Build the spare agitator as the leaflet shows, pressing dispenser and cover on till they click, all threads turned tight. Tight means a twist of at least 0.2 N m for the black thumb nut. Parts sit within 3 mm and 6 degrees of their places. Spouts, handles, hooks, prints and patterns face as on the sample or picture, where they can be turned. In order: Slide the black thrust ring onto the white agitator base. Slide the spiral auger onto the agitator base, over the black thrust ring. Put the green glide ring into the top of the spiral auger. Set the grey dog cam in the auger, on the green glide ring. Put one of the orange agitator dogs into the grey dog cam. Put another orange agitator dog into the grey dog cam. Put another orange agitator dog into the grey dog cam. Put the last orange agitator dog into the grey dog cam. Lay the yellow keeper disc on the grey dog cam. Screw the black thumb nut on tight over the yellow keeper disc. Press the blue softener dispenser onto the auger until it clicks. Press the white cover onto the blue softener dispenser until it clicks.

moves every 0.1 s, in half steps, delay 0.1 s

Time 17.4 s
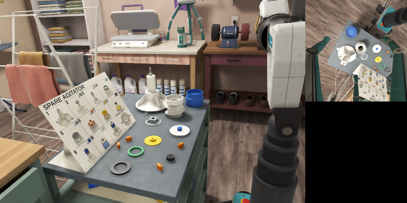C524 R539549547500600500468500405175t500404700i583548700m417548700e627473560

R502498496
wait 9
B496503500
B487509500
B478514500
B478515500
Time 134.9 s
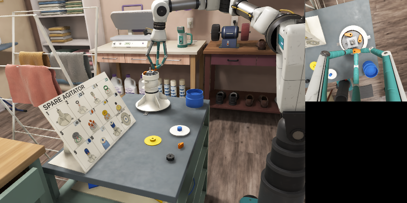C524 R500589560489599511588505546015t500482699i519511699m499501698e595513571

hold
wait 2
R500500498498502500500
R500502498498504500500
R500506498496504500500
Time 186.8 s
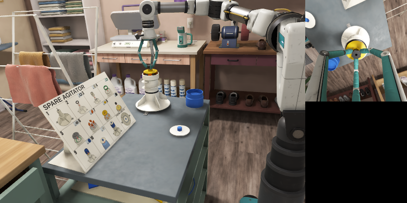C524 R491588562498600501492499600025t500482698i516510699m484509699e582520568

R500496498498648500500e498492496
R500496496498646500500
R502496498498646502500
R502496498498648502500
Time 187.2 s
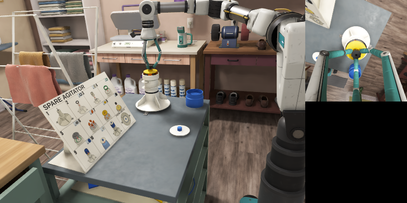C524 R491588562499600501567500574025t500481698i516510699m484509699e581518567

R502496498498648502500e500496498
R502496498496648502500
R502496498496648502500
R502496498498648502500e502492498
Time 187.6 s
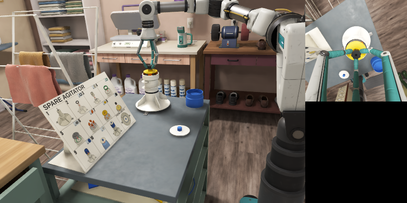C524 R490588562498600501599502512025t500481698i516510699m484509699e581517567

R502496498498648502500
R502496496498646502500
R502496498498646502500
R502496498498646502500
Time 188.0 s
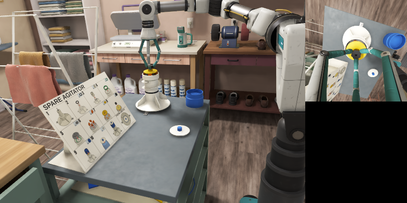C524 R490588562498600501576502436025t500481698i516510698m484509699e582516567

R502496496498648500500e496492496
R502496496496648500500
R502496496496648502500
R502496498498648502500e498490496
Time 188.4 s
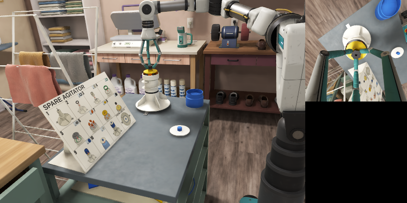C524 R490588562498600501495500400025t500481698i516510698m484509699e582514567

R502496496498648502500
R502496496498646500500
R502496496496646502500
R502496496498622500500
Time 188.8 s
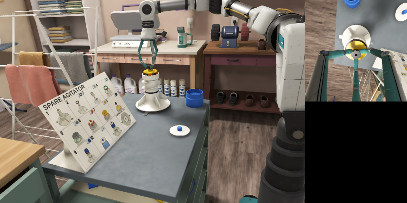C524 R491588562498600501424499435025t500481698i516510698m484509699e582512566

R502496496498580500500
R502496496500538500500
hold
hold
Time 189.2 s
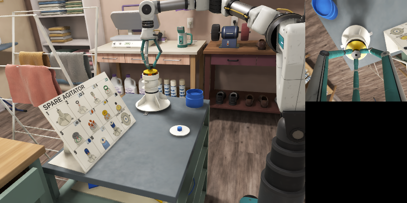C524 R491588562498600501403498474025t500482698i516510699m484509699e582512566

hold
R502496496500494500500t500515495i479488491m521487491
R500496496500486500500t500505499i493496498m507496498
R500496496500474500500t500499500i501500500m500501500
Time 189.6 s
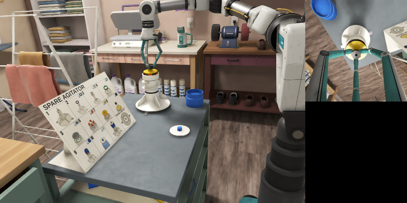C524 R491588562498600501403498474025t500482698i516511699m484509699e582512566

R500496498502458500500t500499500i502500500m500501500
R502496498502428500500t500499500i502500500m499501500e498502500
R502498498502398500500t500499500i502501500m499502500
R502496496504376498500t500498500i502501500m498502500
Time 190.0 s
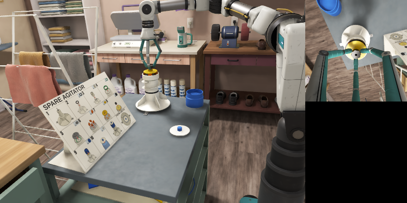C524 R490588562498600500414498449030t500479699i518512699m481510699e582512566

R500498496504366498500m499501500
R500498498504362498500
R502498498502360500500t500499500i501500500m498501500
R502496498502360500500t500498500i502500500
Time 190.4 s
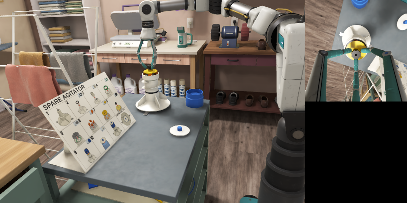C524 R490588562498600501462500408034t500477699i520513699m480512699e581514566

R502496498502362500500t500498501e500508502
R502496498504362500500
R502496496504362500500
R502496496504360500500
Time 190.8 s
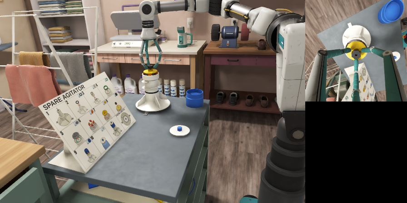C524 R490588562498600500537501407038t500475699i522513699m478513699e582515567

R502498496504362498500
R502498498504362498500i501500501
R500498498504362498500
R502496498502360500500e498510502
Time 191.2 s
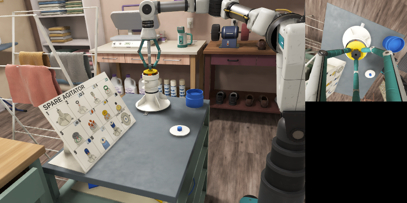C524 R491588562498600501595502468038t500475700i522513700m478513699e581517567

R502496498502360500500
R502498496502360500500
R502498496504362500500
R500498496504362500500
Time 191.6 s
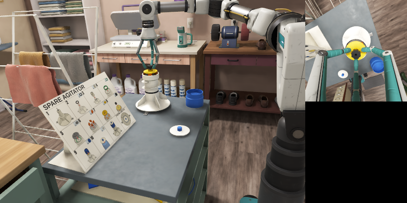C524 R491588562498600500590502544038t500475700i523513700m478513699e582518568

R502498498504362500500
R502496498504362498500e498506500
R502498498504360498500
R500496496502360498500
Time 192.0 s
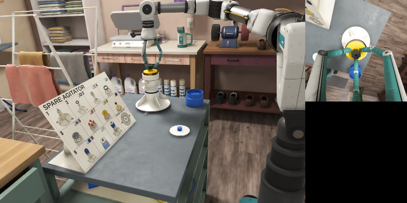C524 R491588562498600501535500594038t500475700i523513700m478513699e582519568

R500496496502360498500
R500496496502362500500e496506502
R502496496504362500500
R502498496504362500500
